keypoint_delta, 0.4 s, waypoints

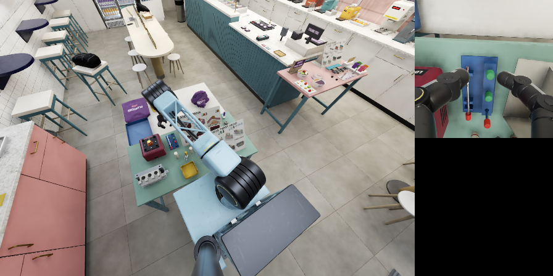R -377 1032 803, -2 100 3, 91 1 42, 38, tips 0 -32 176, 30 123 158, 0 29 178, -30 122 159. Base. Camera 1165, 0 84 54, 100 0 0

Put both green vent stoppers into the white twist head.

R520550486505501504493501498t500502499i500501498m500496499r500503497 B500500500
